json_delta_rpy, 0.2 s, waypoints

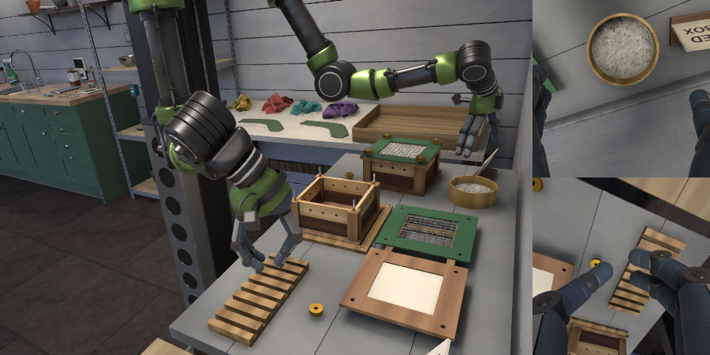R 404 -399 200, 0 1 -100, -88 -48 0, 14, tips 0 -16 145, 12 15 146, -12 15 146. L 634 303 170, 0 0 -100, 42 91 0, 126, tips 0 75 145, 12 -74 147, -12 -74 147. Base. Camera 702 -812 565, -52 75 -40, 84 53 -10

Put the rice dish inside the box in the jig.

{"right": {"position": {"x": 0.6, "y": 0.0, "z": -0.2}, "thumb": {"thumb_x": 0.0, "thumb_y": 0.1, "thumb_z": 0.0}, "index": {"index_x": 0.0, "index_y": -0.5, "index_z": -0.1}, "middle": {"middle_x": 0.0, "middle_y": 0.1, "middle_z": 0.0}}, "left": {"position": {"x": 1.3, "y": 1.9, "z": -33.8}, "rotation": {"roll": 0.0, "pitch": 0.1, "yaw": 0.0}, "thumb": {"thumb_x": 0.0, "thumb_y": 0.3, "thumb_z": -0.1}, "index": {"index_x": 0.0, "index_y": 0.2, "index_z": -0.5}, "middle": {"middle_x": 0.0, "middle_y": 0.7, "middle_z": 0.2}}, "base": {"forward": -0.1, "left": 0.0, "turn_left": 0.0}}
